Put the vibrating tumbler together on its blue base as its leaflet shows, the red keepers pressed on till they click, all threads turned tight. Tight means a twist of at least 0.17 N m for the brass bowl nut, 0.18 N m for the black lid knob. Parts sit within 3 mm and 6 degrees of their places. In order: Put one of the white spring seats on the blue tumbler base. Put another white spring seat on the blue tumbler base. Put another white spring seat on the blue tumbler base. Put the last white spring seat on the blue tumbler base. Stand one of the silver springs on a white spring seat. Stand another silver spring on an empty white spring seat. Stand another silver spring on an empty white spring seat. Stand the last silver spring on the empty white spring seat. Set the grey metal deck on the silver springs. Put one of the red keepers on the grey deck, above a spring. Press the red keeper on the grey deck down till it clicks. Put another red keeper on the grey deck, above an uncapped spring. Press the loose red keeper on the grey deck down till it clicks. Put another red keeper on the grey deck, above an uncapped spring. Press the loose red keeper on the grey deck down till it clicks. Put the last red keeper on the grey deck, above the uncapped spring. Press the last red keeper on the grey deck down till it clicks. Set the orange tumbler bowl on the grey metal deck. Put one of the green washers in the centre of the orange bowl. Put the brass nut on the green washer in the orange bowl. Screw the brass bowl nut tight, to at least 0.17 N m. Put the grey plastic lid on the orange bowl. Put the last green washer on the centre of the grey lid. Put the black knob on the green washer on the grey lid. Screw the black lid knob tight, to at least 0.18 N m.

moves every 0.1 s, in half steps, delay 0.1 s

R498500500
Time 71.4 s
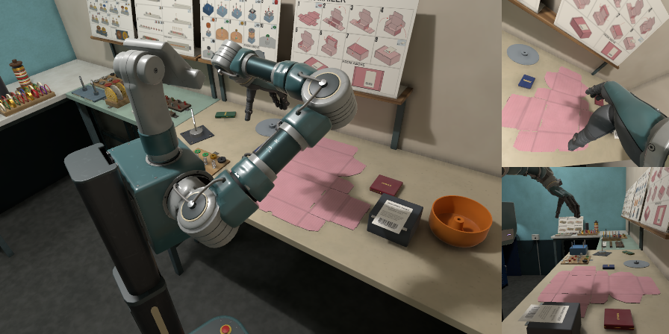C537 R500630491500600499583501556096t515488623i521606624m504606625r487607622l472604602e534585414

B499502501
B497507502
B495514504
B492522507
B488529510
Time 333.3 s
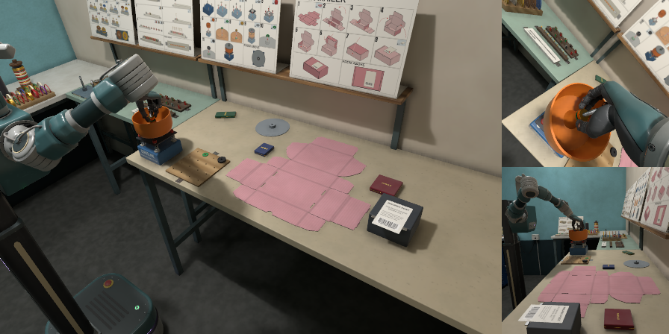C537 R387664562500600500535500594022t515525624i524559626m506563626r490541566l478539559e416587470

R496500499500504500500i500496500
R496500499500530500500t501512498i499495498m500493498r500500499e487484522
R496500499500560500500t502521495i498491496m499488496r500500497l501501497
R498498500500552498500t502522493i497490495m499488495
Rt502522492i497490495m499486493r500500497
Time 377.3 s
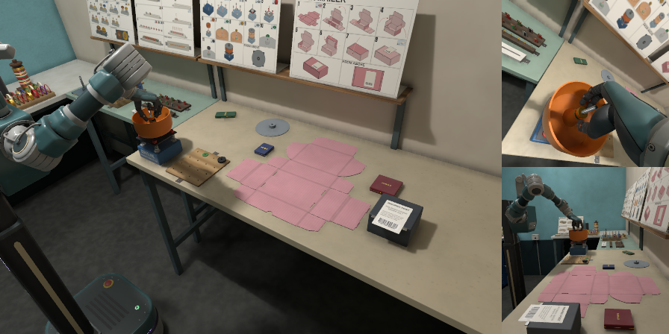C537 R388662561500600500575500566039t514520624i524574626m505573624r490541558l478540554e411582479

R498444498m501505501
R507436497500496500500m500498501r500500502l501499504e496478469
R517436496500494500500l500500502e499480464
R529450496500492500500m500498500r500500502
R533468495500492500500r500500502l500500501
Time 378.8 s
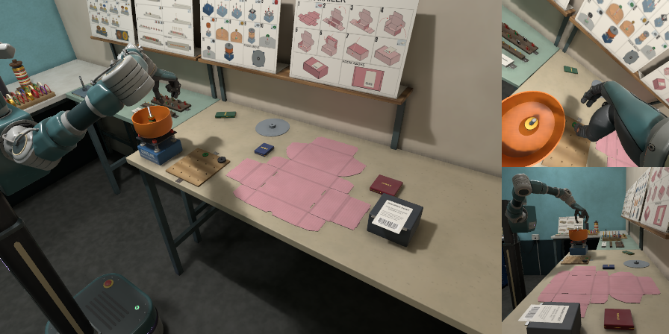C537 R415644558500600500562500578044t514517624i524576626m506576625r490541566l479539560e417586457

R599498486500484500500e519538464
R597498488500486498500e516534472
R584498490500490498500e513528484
R572498490500494498500e509522491
R554498492e507516495
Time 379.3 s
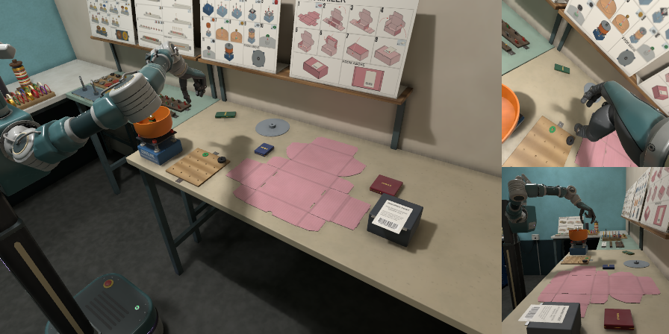C537 R439644556500600499553501585044t514517624i524576626m506576625r490541566l479539560e421593452

R539498494e504510499
R521498497
hold
hold
R494498499500498500500
R496498499
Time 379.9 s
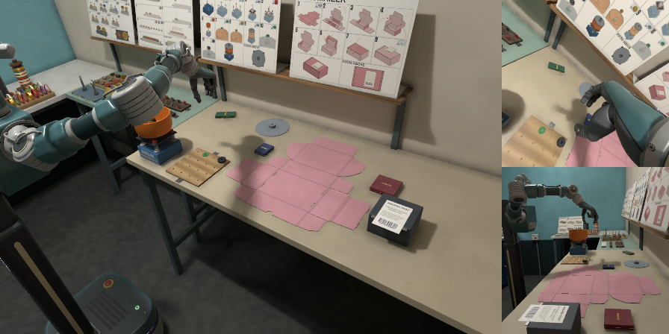C537 R445644555500600500553500585044t514517624i524576626m506576625r490541566l479539560e421594451

R498500500500500500500
B501499500
B506496500
R496498499 B517489500
B529482501
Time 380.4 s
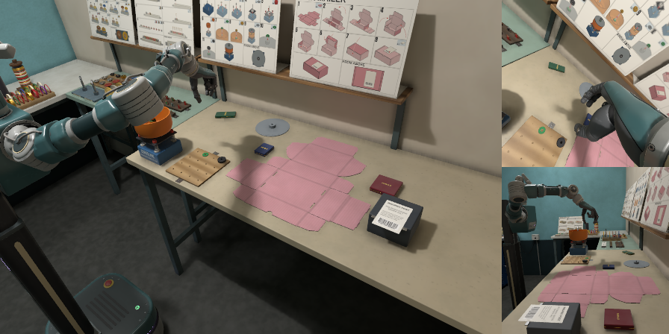C537 R446644555500600500553500585044t514517624i524576626m506576625r490541566l479539560e425594452

B539475501
B545471501
B548469501
B546471501
B541474501
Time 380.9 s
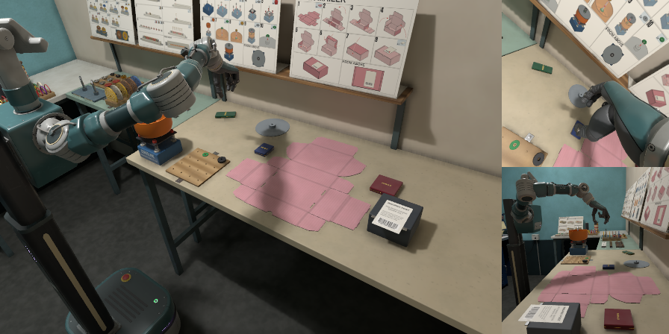C537 R471645565500600500552501585044t514517624i524576626m506576625r490541566l479539560e450594462

Rt501500500 B532479500
B521486500
B509494500
hold
hold
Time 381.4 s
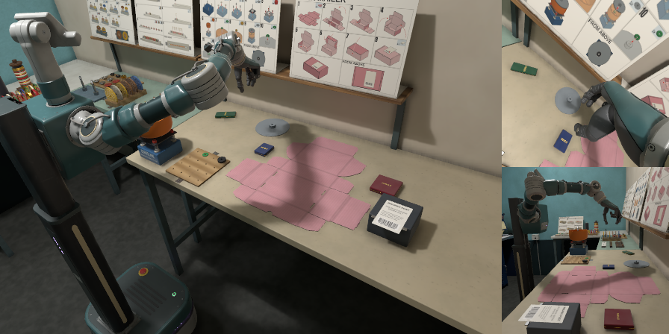C537 R484645570500600500552501585045t515517624i524576626m506576625r490541566l479539560e461594466

hold
hold
hold
hold
hold
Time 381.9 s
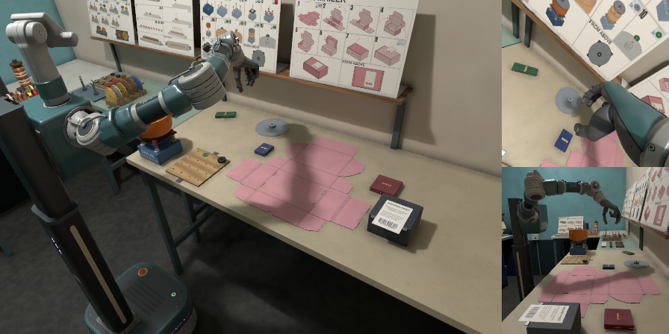C537 R484645570500600500552501585045t515517624i524576626m506576625r490541566l479539560e461594466

hold
hold
R499518504
R503538507
R506560511500502500500
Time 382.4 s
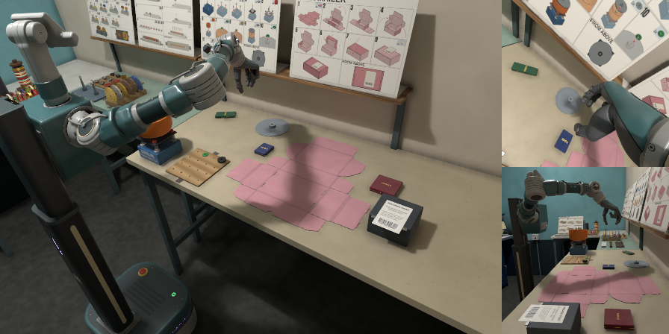C537 R484648571500600499552501585045t515517624i524576626m506576625r490541566l479539560e461596467

R510572514500504500500
R512588518500508500500e508524529
R513596520500510500500e509536532
R513600520500514498500e511548534
R515602520500516498500e510552542
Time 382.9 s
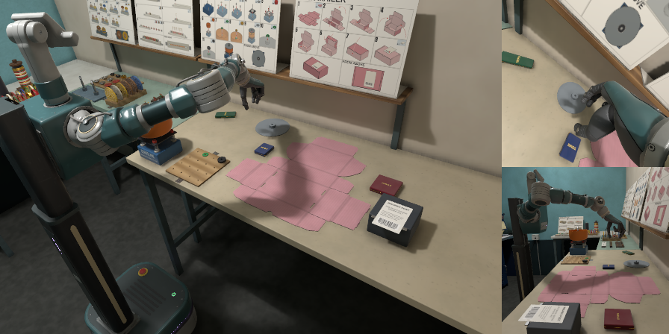C537 R488671575500600499558501581045t515517624i524576626m506576625r490541566l479539560e464604474

R524594530502516500500e504544555
R534580545502516500500e497542572
R546552561500516498500e489538587
R552526570500512498500e482536594
R553506568502510498500e477534586
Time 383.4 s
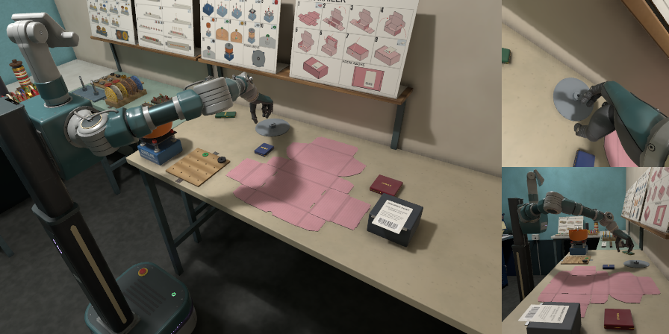C537 R498689588499600499569501573045t515517624i524576626m506576625r490541566l479539560e462614493

R546498557e477536577
R536496544
R526494532500502498500
R514496518
hold
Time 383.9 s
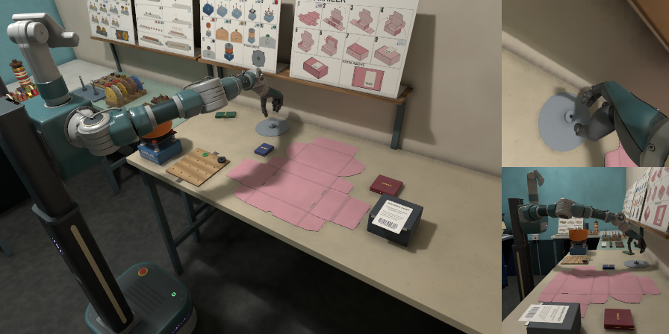C537 R507690599500600499571501570045t515517624i524576626m506576625r490541566l479539560e457621507

hold
R496496497
R496500497
R494518499
R494536497
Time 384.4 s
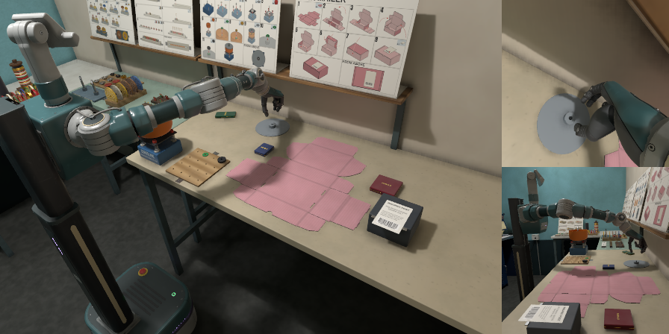C537 R507691599500600499571500570045t515517624i524576626m506576625r490541566l479539560e457622507

R494550497
R496550497
R494542499
R494530499
R496524499
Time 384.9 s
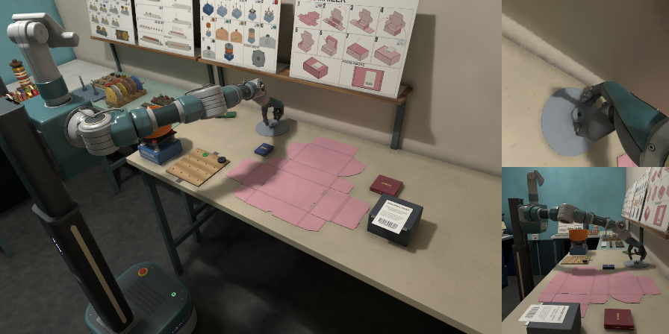C537 R507703599500600499571500570045t515517624i524576626m506576625r490541566l479539560e456628509

R496520497
R496510499
hold
hold
R496498497
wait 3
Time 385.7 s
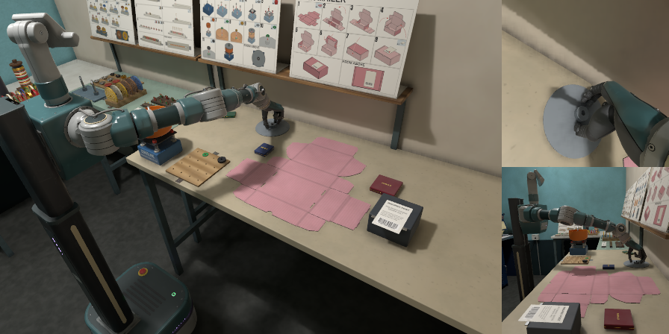C537 R507706599500600499571500570045t515517624i524576626m506576625r490541566l479539560e455630510

R494496497
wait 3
Rt500502500i500497500m500497500
Rt500505500i500494500m500495500
Rm500495500
Ri500494500m500495500
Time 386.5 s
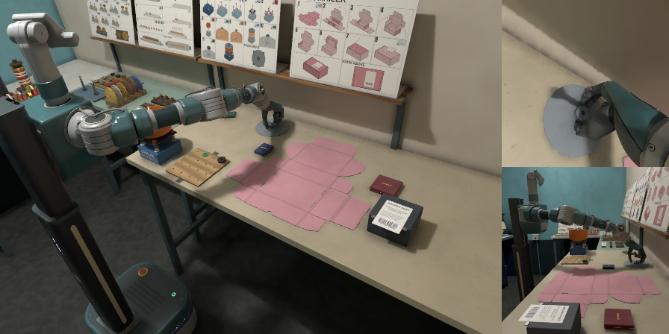C537 R507705599500600499571500570038t515520624i524572626m506573625r490541566l479539560e456630509

Rt500503500i500494500m500495500
Rt500503500i500494500m500495500
Rt500503500i500494500m500495500
Rt500504500i500494500m500495500
Rt500499500i500499499m500495500
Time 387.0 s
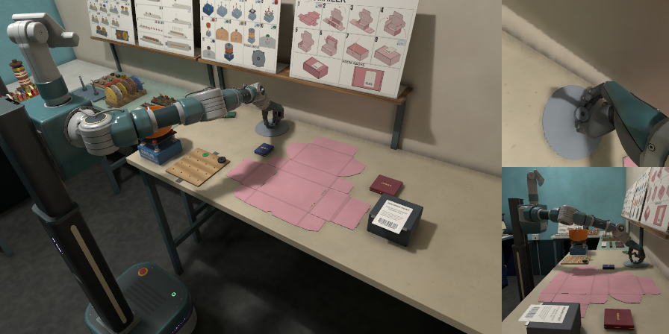C537 R507705599500600499571500570027t515523624i524565626m506565625r490541566l479539560e456630509

Rt500501500i499497499m500499500
Rt500509498i499495498m500497498r500500499l500500499
Rt501517496i499492498m500495497r500500497l501500497
R496496499
R496488499i499492498r500500497
R494476499m500494498r500500497l501500498e500486502
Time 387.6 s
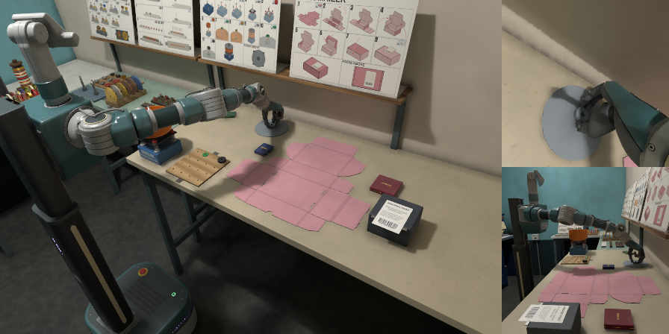C537 R507705599500600499571500570024t515524624i524563625m506564625r490541563l479539557e456630509

R491470495t502514497l500500498e505480497
R485468494r500500497l500500498e506476489
R468472487t502515497i498491498r500500497l500500498e512474475
R452474481t502517496i498490497m499493497l500501498e515464468
R437472473500498500500t502519495i498489497m499492497r500501497l500501498e516454462
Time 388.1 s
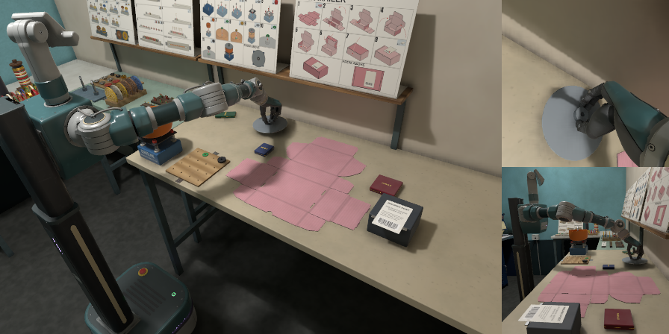C537 R502699597500600500571500570024t515525624i524563626m507563625r491540559l479540554e458621504

R427462471i498489496l500501498
R422446468t503519495
R422430468500498502500r499501499l500501499
R423418471498496502500
R427412471e498444461
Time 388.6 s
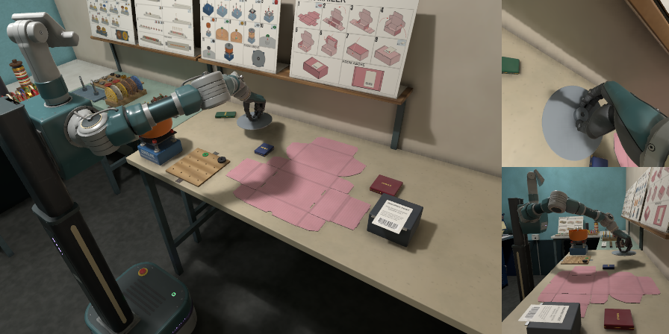C537 R484686589500600500570500571023t515525624i524563625m506563625r490542556l478541552e461607491

R429408473498496500500
R429408473
R429408473500496502500
R431408474e491456468
R435414474e488456474
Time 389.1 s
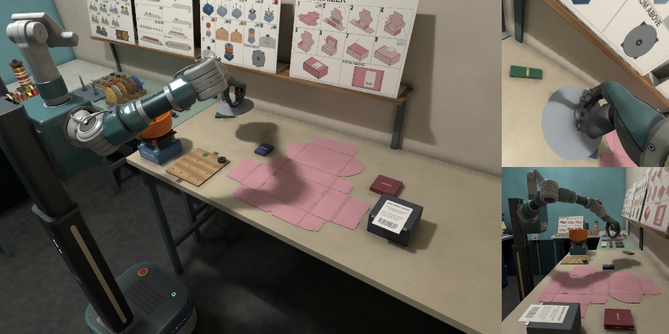C537 R467663582500600500568500573023t515525624i524563625m506563625r490542556l478541551e460595481

R441420477498498500500e487462480
R448432480e488470484
R456442483e488474488
R463454489
R471464492
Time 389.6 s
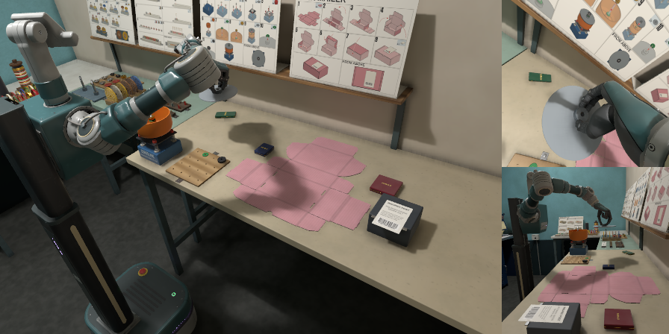C537 R454645577500600500567500574023t515525624i524563625m506563625r490542556l478541551e456586477

R483480493
R492492497
hold
hold
hold
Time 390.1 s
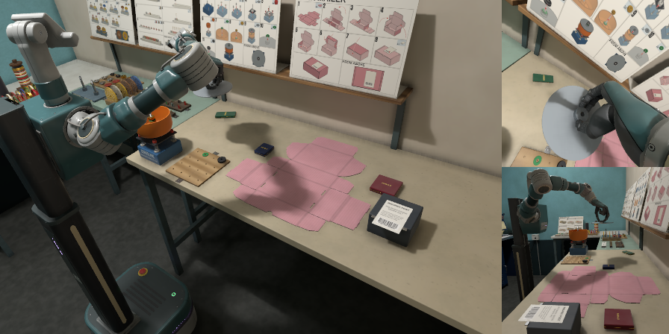C537 R452642576500600499567500574023t515525624i524563625m506563625r490542556l478541551e456585477

hold
R496498501
hold
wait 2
B499501500
B493505500
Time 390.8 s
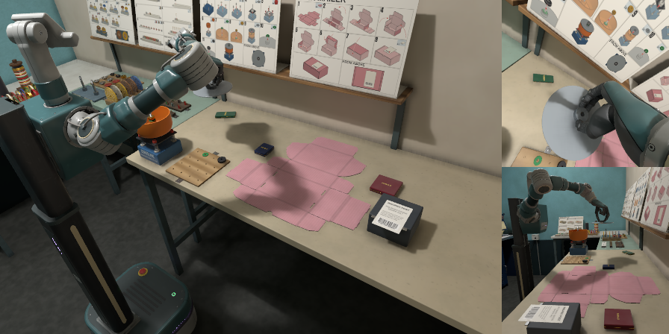C537 R452642576500600499567500574023t515525624i524563625m506563625r490542556l478541551e456585477

B482512500
B469521500
R488494496 B459528500
B452533500
B450534500
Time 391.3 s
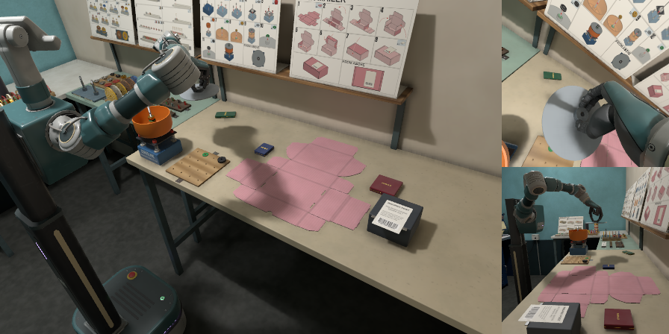C537 R432641570500600500567500574023t515525624i524563625m506563625r490542556l478541551e437585470

B452532500
B458528500
B467522500
B479514500
hold
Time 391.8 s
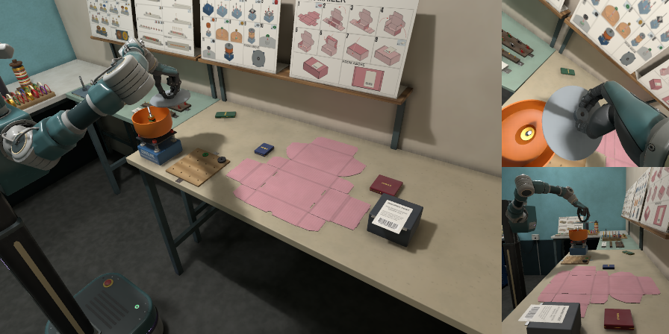C537 R409642562500600499567500574023t515525624i524563625m506563625r490542556l478541551e415585463

hold
hold
hold
hold
hold
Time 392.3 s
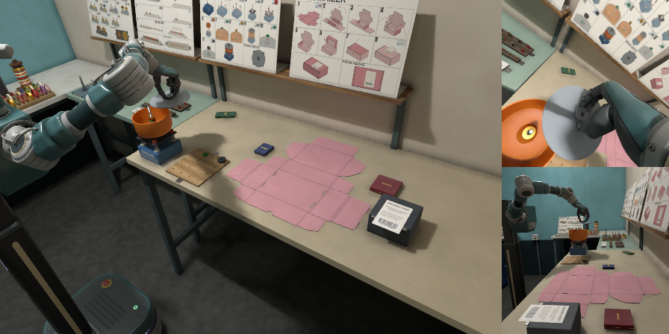C537 R411642562500600499567501574023t515525624i524563625m506563625r490542556l478541551e415585463

hold
hold
R496500499
R480500499
R464500501
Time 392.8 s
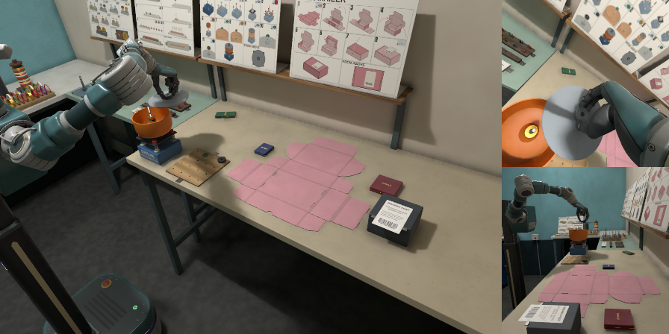C537 R409642562500600499567501574023t515525624i524563625m506563625r490542556l478541551e414585463

R447502500502500500500
R441504501
R439504501502500502500t502520494r500501499
R441504501502500502500
R447504500502500502500e490488515
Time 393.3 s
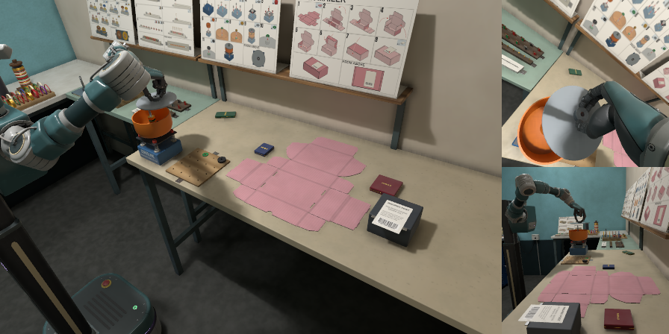C537 R395643562499600501568500574023t515525624i524563626m506563625r490542556l478541551e412583467

R456504500e490488513
R470506500e495494509
R482512499
R492516499
R494516499
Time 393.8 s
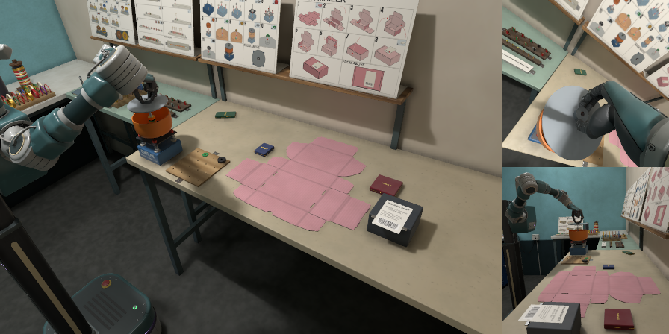C537 R389646562498600501568500574023t515525624i524563626m506563625r490543556l478542551e411581470

R496514499
R496512499
R498512500
R498512500
hold
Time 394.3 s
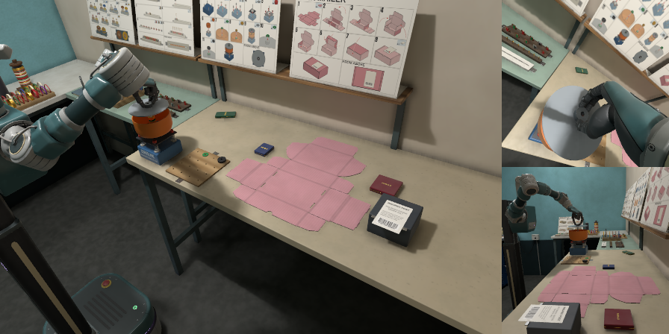C537 R389650562498600501567500574023t515525624i524563626m506563625r490543556l478542551e412583471

hold
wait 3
R498498502
hold
hold
R498510500
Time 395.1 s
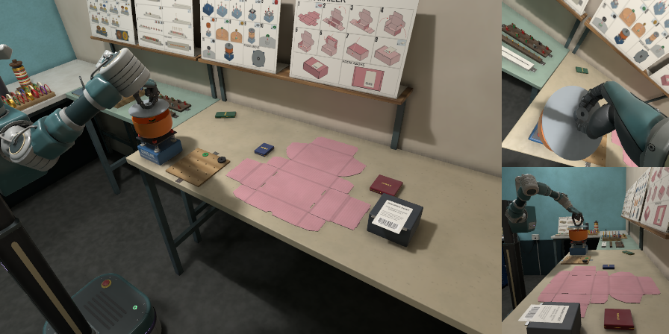C537 R389650562498600501568500574023t515525624i524563625m506563625r490543556l478542551e412583471

R498522500
R500528500
R498524500
R498518500
R498516500e502502502
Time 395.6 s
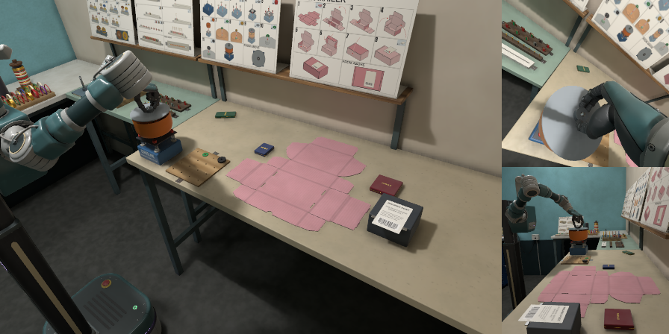C537 R389655562498600502567500574023t515525624i524563625m506562625r490543556l478542551e413586472

hold
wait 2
R498500502t501510498i499494499m500497499
Rt499500500i500499500m500499500
Rt500499500i500501500m500501500
R498498500t500499500i500502500m500502500
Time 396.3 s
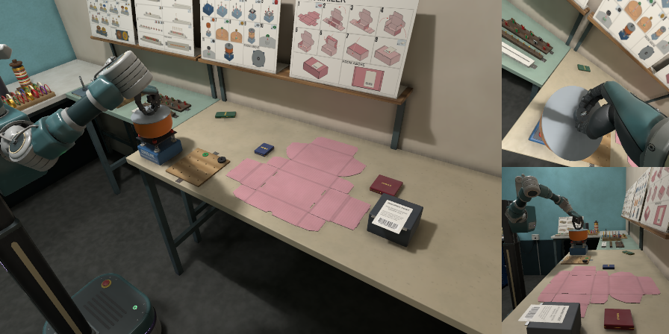C537 R389657563498600502568500574025t515522624i524563626m506563625r490543556l478542551e413585473

R496492499t500499500i500503500m500503500
R496480499t500499500i500503500m500503500
R496468499t500493500i500511500m500511500r500500503l500499502
R496458497t500494500i500511500m500511500r500499503l501498505
R496452497t500497500r500498507l500499504
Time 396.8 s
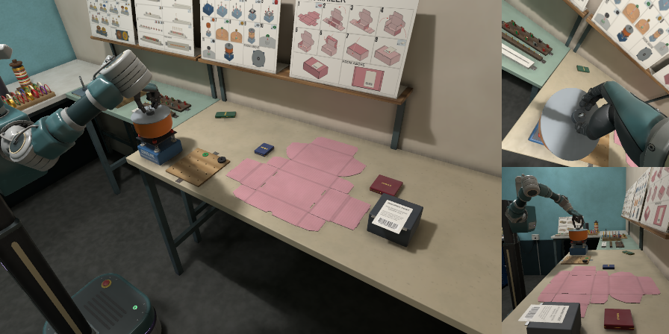C537 R389652563498600501567500574038t515518624i524571626m506570625r490542557l478541552e412584471

R496454499r500499504
R498470500l500500502e495488491
Rt500501500r500500502e497492495
hold
Ri499500500r500500502l500500502
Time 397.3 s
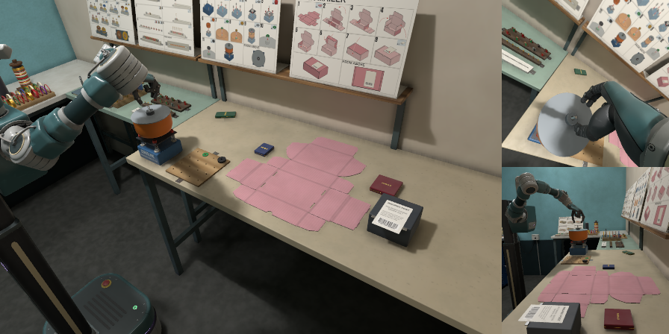C537 R389645562498600501567500574045t515517624i524577626m506576625r490541563l478540557e411581470

Rr500500502
Rt500497501i499504501m500496498
Rt500488501i497514501m499480487r500499501l501500501
Rt500478500i495522500m499472471r500499501
Rt500475498i493522497m500473458l501499501
Rt500481498i494515497m501487464
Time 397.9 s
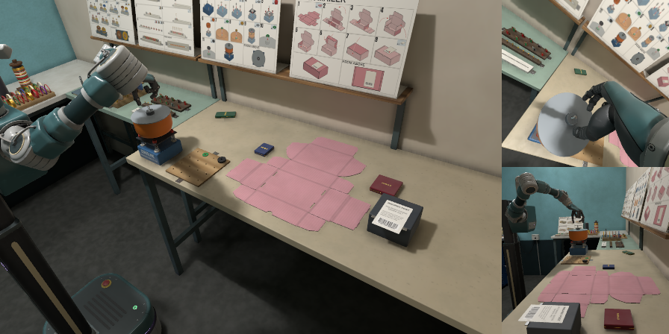C537 R389645562498600501568500574057t515502625i520595627m505552604r490540566l479540559e411581470

Rm501495482
Ri499503499m501499494
Rt500499500m500500497
hold
hold
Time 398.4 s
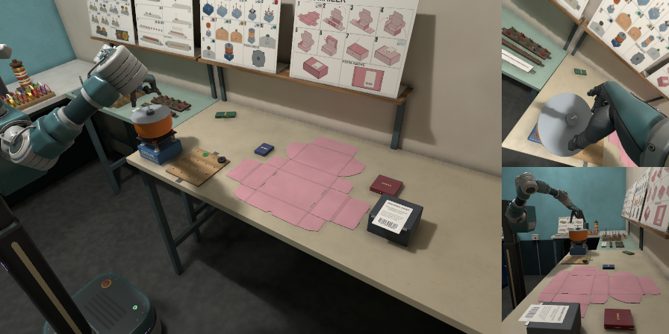C537 R389645562498600501568500574071t515487623i515603625m506543576r490540566l479539560e411581470

hold
R513510496t500503501i499497501
R529524492500498500500t500508501i499492500
R548536489500486500500t500511501i500489500
R559542486502474498500t500512500i500490497
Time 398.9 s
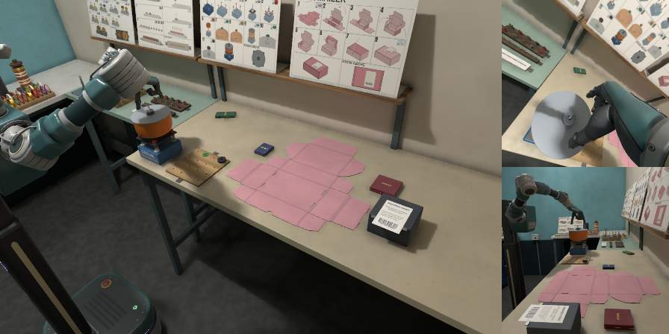C537 R395649561498600501565500576058t515495624i515594626m506544575r490540566l479539560e414585466

R563544485500458498500t500510498i500490490
R557544486500446498500t500511492i501488483e527552441
R552538489500442498500t501513483i501490485
R548536489501440496500t501510485i502490492
R548536489501440496500t501509490i501497498
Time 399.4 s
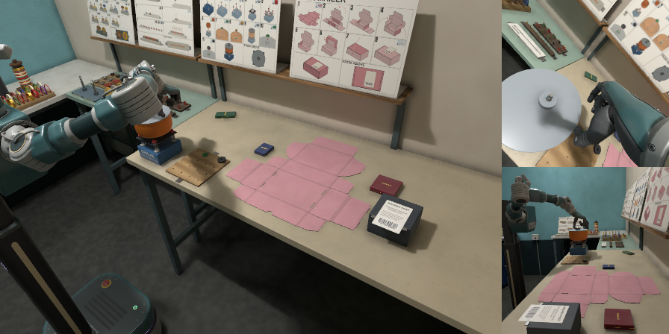C537 R410661558499600500524500597030t516515610i516576608m506544575r490540566l479539560e421598453

R550538487500440498500t500503497i501496500
R552544487500440498500t500503499i500498500
R552554487500442498500i500499499
R550570487500458498500t500504499i500497499m500500499r500501499l500500499
R550584489500476498500t500501500i500499500r500501500l500501500e508550513
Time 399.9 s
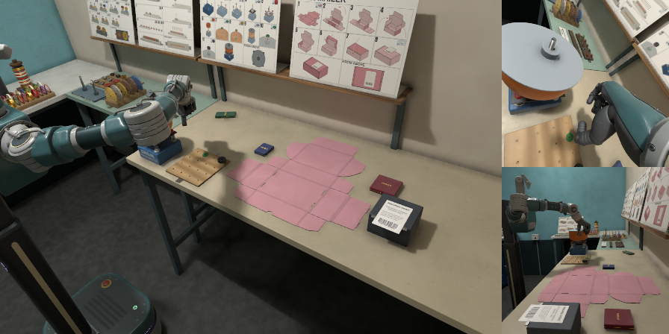C537 R424674555499600500476500597023t516520607i517572607m506544574r490540566l479539560e424613451

R546592489500488498500t500501500i500498500l500501500e506544515
R542592490t501505499i501495499m500500498r500500498l500500498e504544513
R536584491t500501500i500499500m500500501r500499500l500499500e503542510
R529572492i499502501m500500501r500500501e502536514
R521554493i499504501
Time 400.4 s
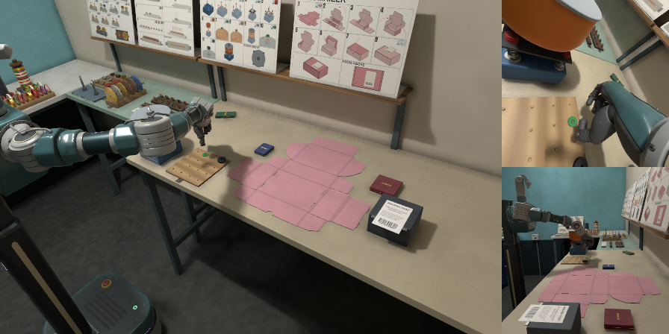C537 R435697552500600500471500596019t516523606i517569607m506543574r490540565l478539559e425623455

R515538494
R508520497
hold
hold
hold
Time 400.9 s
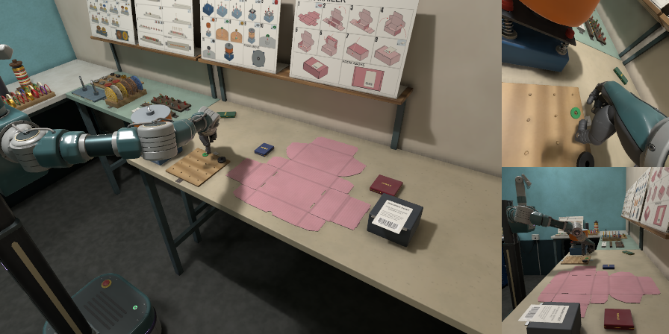C537 R438702552500600500471500596021t516522607i517572608m506544574r490540566l478539559e425626455

hold
R492512499
R488524498
R488528496
R490520497
R494512499
